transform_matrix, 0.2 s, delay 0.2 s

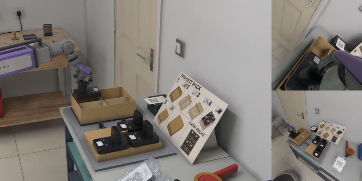R 629 194 172, -16 0 -99, 98 6 -16, 24, tips 15 29 121, 23 68 123, 6 68 123, -8 28 65, -16 31 56. Base. Camera 300 -1662 945, 30 87 -40, 95 -31 2
matrix: -0.056 0.985 -0.165 0.629 0.998 0.057 0.000 0.194 0.009 -0.164 -0.986 0.172; gripper: 0.024; thumb: 0.015 0.029 0.121; index: 0.023 0.068 0.123; middle: 0.006 0.068 0.123; ring: -0.008 0.028 0.065; little: -0.016 0.031 0.056
base: 0.000 0.000 0.000

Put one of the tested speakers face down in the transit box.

matrix: -0.053 0.985 -0.162 0.626 0.999 0.054 -0.001 0.197 0.008 -0.162 -0.987 0.157; gripper: 0.009; thumb: 0.018 0.054 0.111; index: 0.021 0.053 0.120; middle: 0.005 0.053 0.117; ring: -0.008 0.028 0.064; little: -0.016 0.031 0.057
